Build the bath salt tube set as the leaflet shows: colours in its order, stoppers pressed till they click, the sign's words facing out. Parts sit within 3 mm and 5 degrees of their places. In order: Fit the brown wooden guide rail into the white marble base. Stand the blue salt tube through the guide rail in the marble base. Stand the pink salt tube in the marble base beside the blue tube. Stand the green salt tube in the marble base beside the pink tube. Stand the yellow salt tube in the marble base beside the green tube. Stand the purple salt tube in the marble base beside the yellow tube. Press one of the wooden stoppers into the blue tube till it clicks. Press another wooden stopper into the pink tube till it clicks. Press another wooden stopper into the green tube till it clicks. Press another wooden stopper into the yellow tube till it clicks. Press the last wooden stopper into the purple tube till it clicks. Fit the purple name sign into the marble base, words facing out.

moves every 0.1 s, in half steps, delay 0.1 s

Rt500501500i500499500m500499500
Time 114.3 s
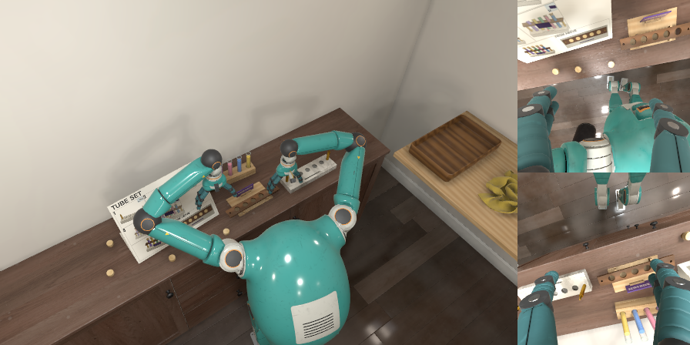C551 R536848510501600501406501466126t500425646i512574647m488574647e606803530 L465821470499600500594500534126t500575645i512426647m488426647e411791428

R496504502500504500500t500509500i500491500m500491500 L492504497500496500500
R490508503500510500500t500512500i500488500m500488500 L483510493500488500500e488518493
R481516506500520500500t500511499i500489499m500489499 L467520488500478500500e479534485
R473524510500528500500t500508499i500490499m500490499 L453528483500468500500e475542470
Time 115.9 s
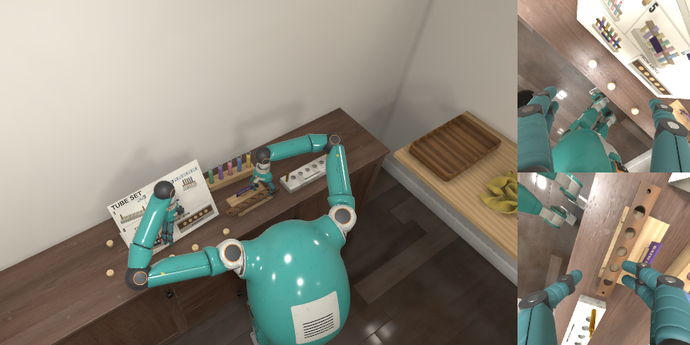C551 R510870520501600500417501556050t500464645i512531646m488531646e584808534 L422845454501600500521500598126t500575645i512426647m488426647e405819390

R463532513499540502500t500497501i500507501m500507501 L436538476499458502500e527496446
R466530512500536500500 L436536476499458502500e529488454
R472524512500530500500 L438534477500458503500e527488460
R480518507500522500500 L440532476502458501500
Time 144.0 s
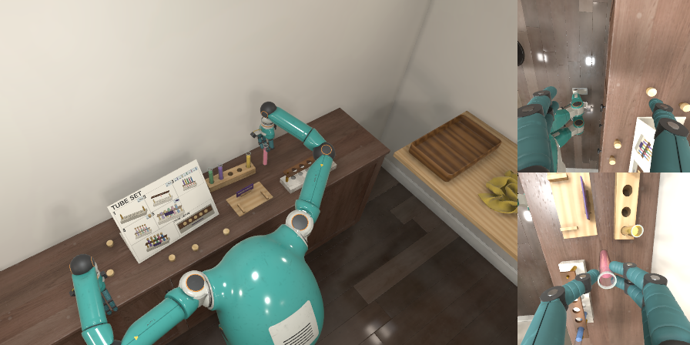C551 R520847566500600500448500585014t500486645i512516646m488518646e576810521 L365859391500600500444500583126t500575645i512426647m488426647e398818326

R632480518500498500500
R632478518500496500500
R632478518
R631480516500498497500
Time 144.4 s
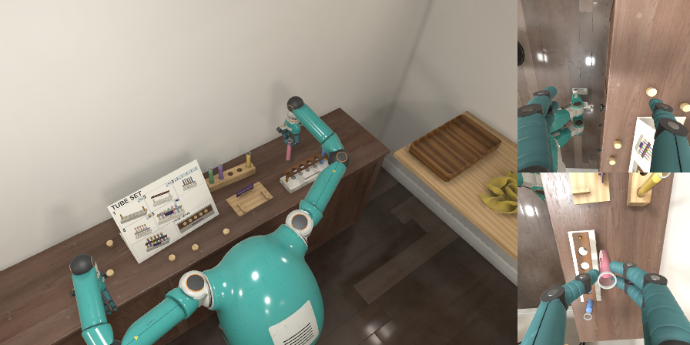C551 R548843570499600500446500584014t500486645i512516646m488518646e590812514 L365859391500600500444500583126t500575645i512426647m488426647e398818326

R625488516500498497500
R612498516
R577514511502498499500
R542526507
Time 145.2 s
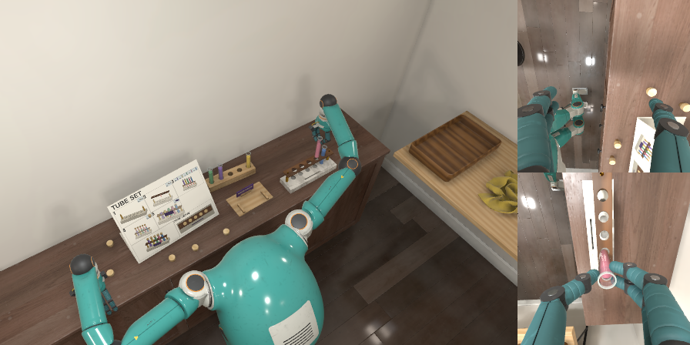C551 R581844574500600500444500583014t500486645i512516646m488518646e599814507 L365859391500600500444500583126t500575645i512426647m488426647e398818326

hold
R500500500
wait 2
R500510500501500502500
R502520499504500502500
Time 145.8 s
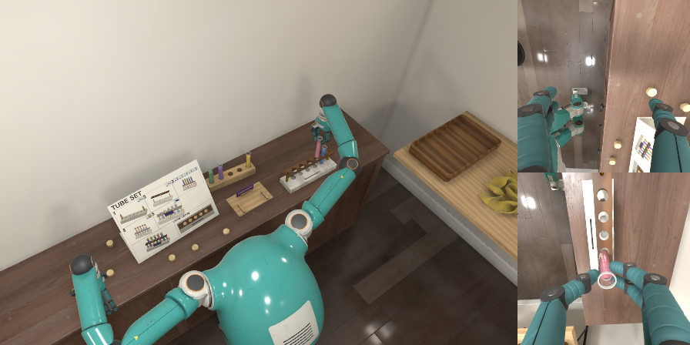C551 R581844574500600501444500583014t500486645i512516646m488518646e599814507 L365859391500600500444500583126t500575645i512426647m488426647e398818326

R502524499504500502500
R500524500
R500530500
R500536500
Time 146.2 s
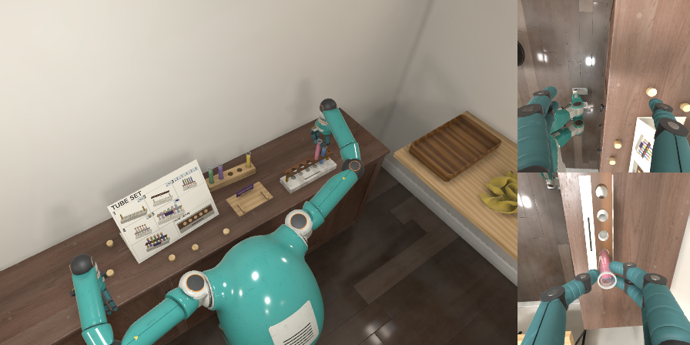C551 R581850574499600503444497583014t500486645i512516646m488518646e602815505 L365859391500600500444500583126t500575645i512426647m488426647e398818326

R499544498
R500550500
R500544500
R500532500
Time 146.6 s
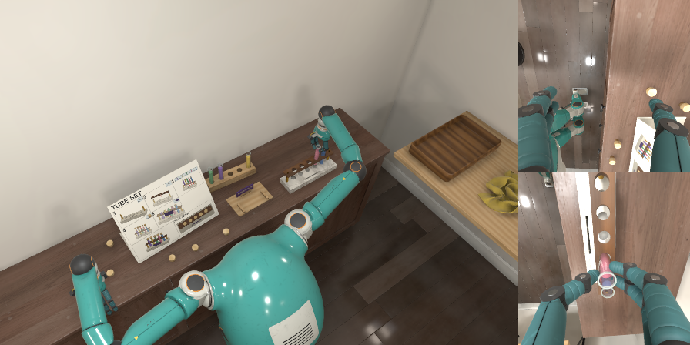C551 R581860574499600502444498583014t500486645i512516646m488518646e604816503 L365859391500600500444500583126t500575645i512426647m488426647e398818326

R500524500
R500520500
R500516500
R500514500
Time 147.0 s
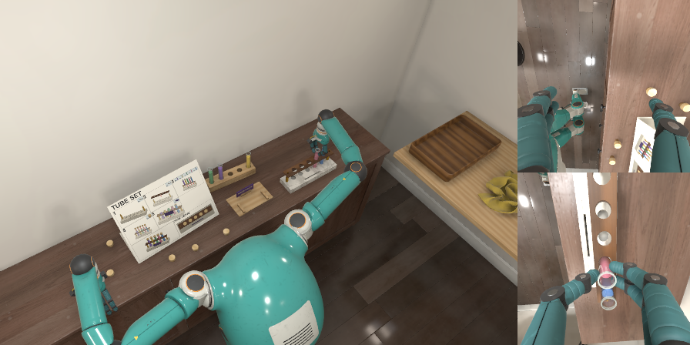C551 R581865574499600502444497583014t500486645i512516646m488518646e605816502 L365859391500600500444500583126t500575645i512426647m488426647e398818326

hold
R500502500
hold
Rt500511496m500489496
Rt500508497i500493498m500492497
Rt500503499i500498499m500497499
Rt500499500i500501500m500501500
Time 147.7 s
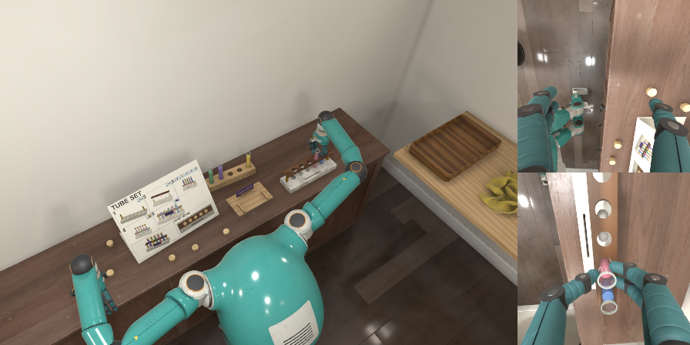C551 R581866574499600503444497583014t500485645i512516646m488518646e605816502 L365859391500600500444500583126t500575645i512426647m488426647e398818326

R500498500t500498500i500502500m500502500
Rt500497500i500503500m500503500
Rt500496500i500504500m500504500
Rt500493500i500506500m500506500
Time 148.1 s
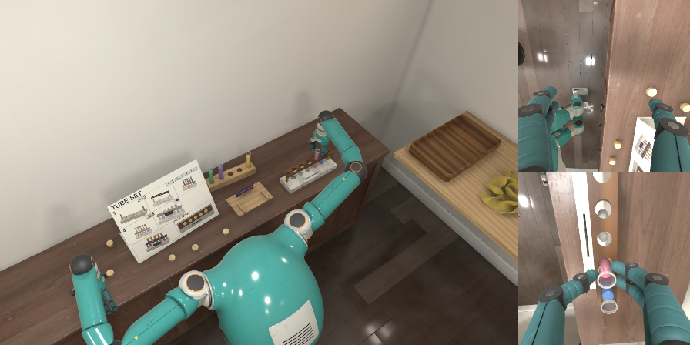C551 R581866574499600503444497583020t500482645i512519646m488521646e605816502 L365859391500600500444500583126t500575645i512426647m488426647e398818326

Rt500494500m500504500
Rm500501500
R500498500t500497500i500502500m500501500
R497482500
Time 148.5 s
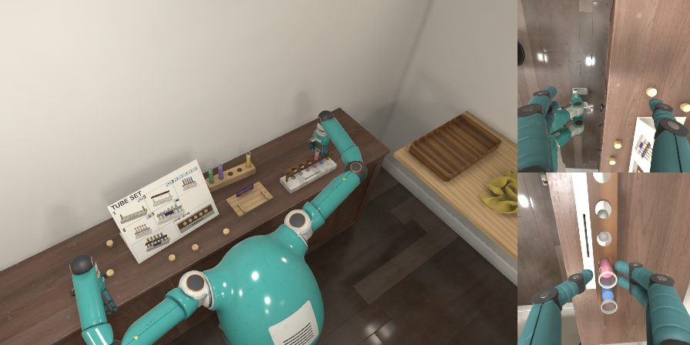C551 R581866574499600503444497583031t500476645i512524647m488525646e605816502 L365859391500600500444500583126t500575645i512426647m488426647e398818326

R492462499
R471450493500504500500
R446448488500508500500
R412466482500514500500
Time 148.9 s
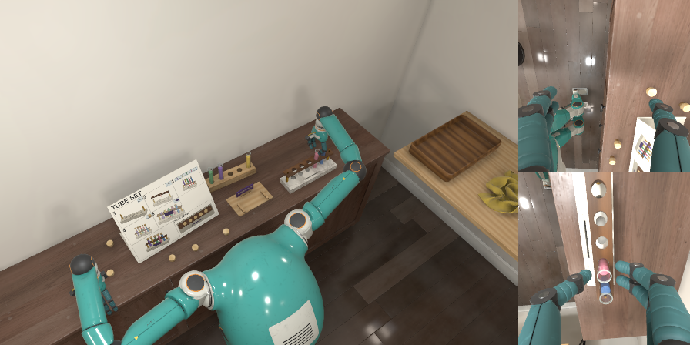C551 R577858573499600503446497584034t500474646i512525647m488525646e604815503 L365859391500600500444500583126t500575645i512426647m488426647e398818326

R390490477497518500500
R377502474497520500500
R376502473498520501500
R376502473498518501500
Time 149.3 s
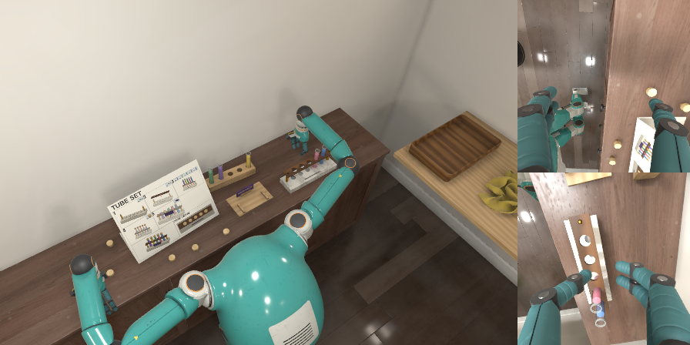C551 R553855568500600502457498590034t500474646i512525647m488525646e598815509 L365859391500600500444500583126t500575645i512426647m488426647e398818326

R377502474498518501500e445496540
R376504473498520501500e438494541
R376502473498520501500e431492539
R377502474498518501500e423492538
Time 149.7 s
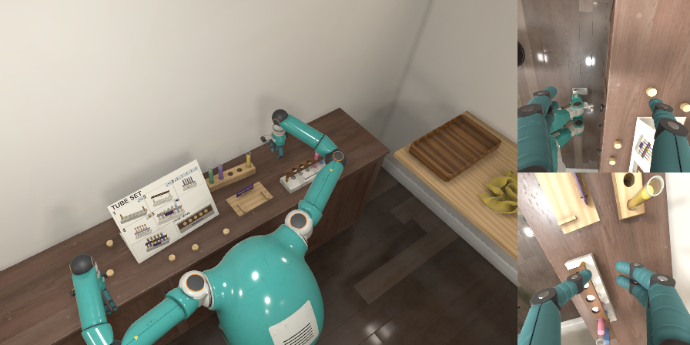C551 R526856562500600502471498596034t500474646i512525647m488525646e587814517 L365859391500600500444500583126t500575645i512426647m488426647e398818326

R377502474498518501500
R377502474498520501500
R377502474498520501500
R376502473498518501500
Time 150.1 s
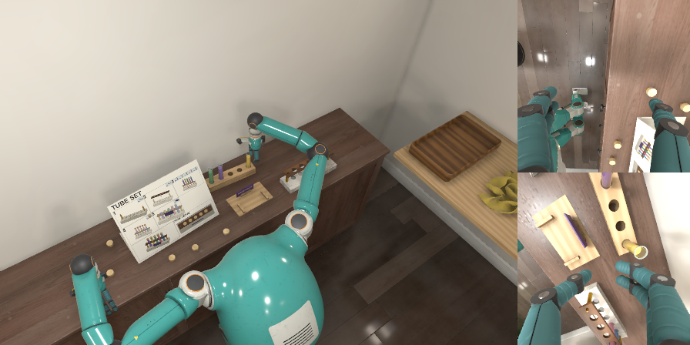C551 R499856557500600501485499599034t500474646i512525647m488525646e569813525 L365859391500600500444500583126t500575645i512426647m488426647e398818326

R377504474498518501500e394490513
R377502474500520500500
R379500473500518500500
R385502474498518501500
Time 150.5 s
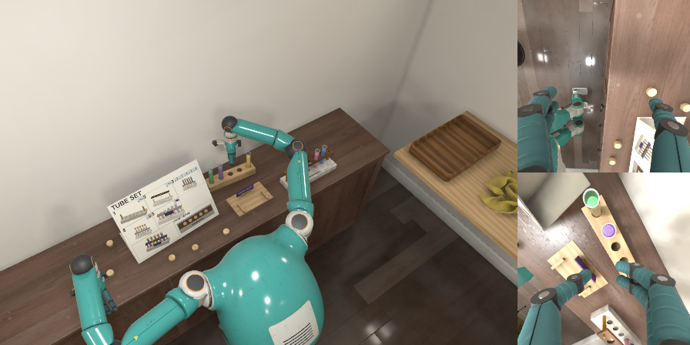C551 R472856551501600500499500600034t500474646i512525647m488525646e545812528 L365859391500600500444500583126t500575645i512426647m488426647e398818326

R394502479500516503500
R419502484501512502500
R444502489500508500500
R472500495
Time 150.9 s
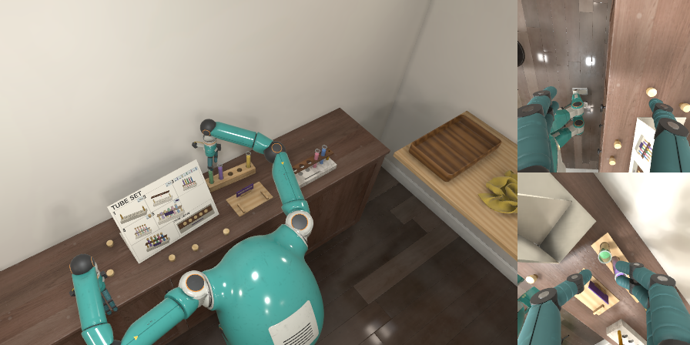C551 R452857547500600500509500600034t500474646i512525647m488525646e523812525 L365859391500600500444500583126t500575645i512426647m488426647e398818326

R492500496501502502500
hold
R501500502
hold
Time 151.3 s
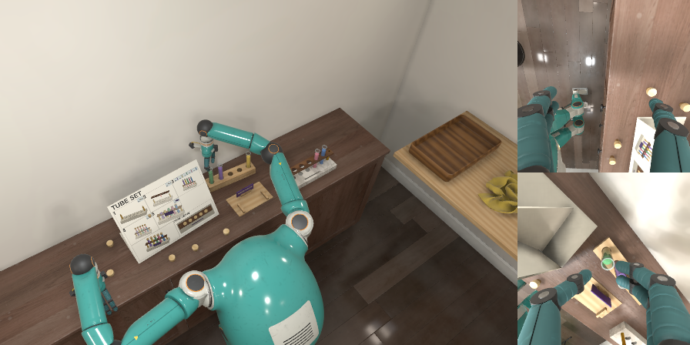C551 R450857546500600500511500599034t500474646i512525647m488525646e520813524 L365859391500600500444500583126t500575645i512426647m488426647e398818326

hold
hold
R498510501
R498522504
R498532504e503508503
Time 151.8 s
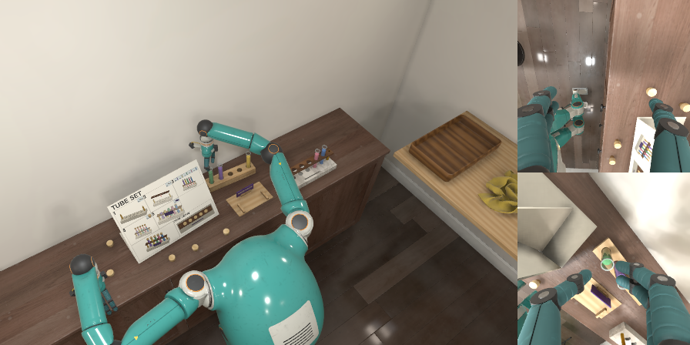C551 R450858547500600500511500599034t500474646i512525647m488525646e520813524 L365859391500600500444500583126t500575645i512426647m488426647e398818326

R500534503
R498532501
R500532500t500504500i500496500m500496500
R500528500t500505500i500495500m500495500
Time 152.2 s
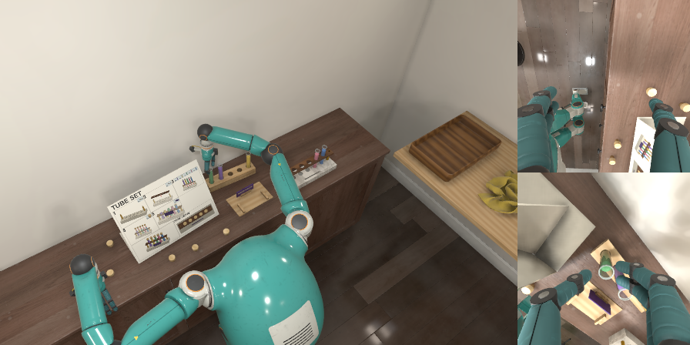C551 R450865547500600500511500599034t500474646i512525647m488525646e520816525 L365859391500600500444500583126t500575645i512426647m488426647e398818326

R500522500t500505500i500495500
R500512500t500505500i500495500m500495500
Rt500505500i500495500m500495500
Rt500505500i500495500m500495500
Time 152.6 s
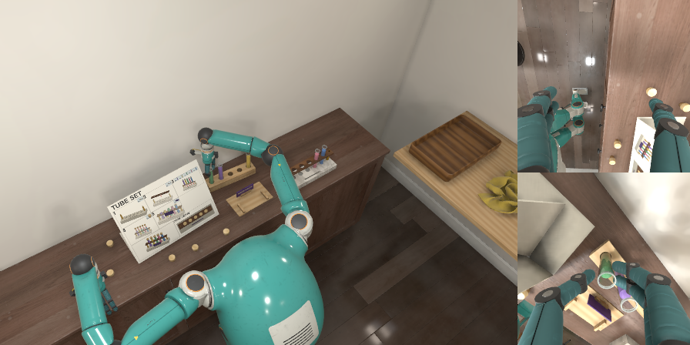C551 R449869547500600500511500599023t500480646i512519647m488520646e521818526 L365859391500600500444500583126t500575645i512426647m488426647e398818326

Rt500505500i500495500m500495500
Rt500501500i500499500m500499500
Rt500505498i500497499m500496499
Rt500510495i500493497m500493497
Rt500514494i500490496m500490496
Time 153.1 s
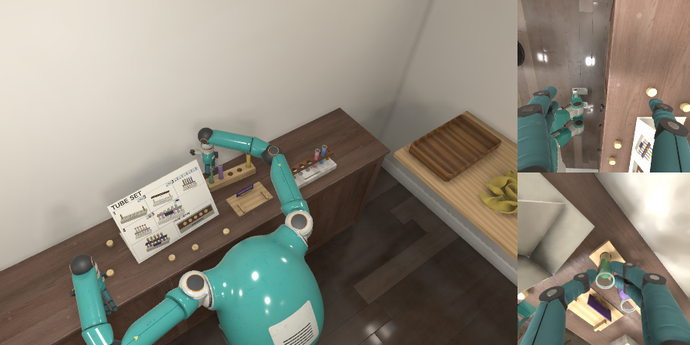C551 R449869547500600500511500599016t500483646i512516647m488517647e521818526 L365859391500600500444500583126t500575645i512426647m488426647e398818326

Rt500512495m500490496
R500500500t500512495m500489496
R500496500
R500480500
R502458499
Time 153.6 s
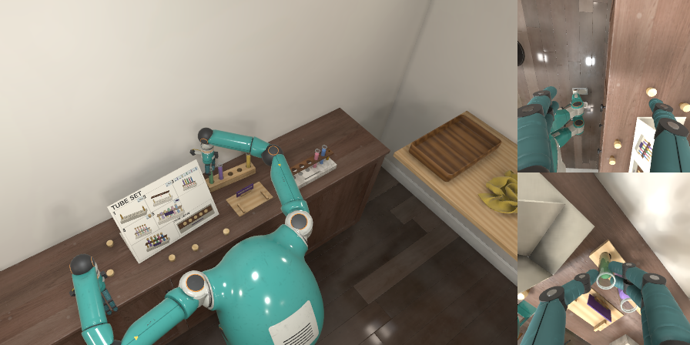C551 R450869547500600500511500599014t500485645i512515646m488517646e521818526 L365859391500600500444500583126t500575645i512426647m488426647e398818326

R505432493500498500500
R512412483500496500500
R527404464500490500500e524448491
R547410450499486498500e545448494
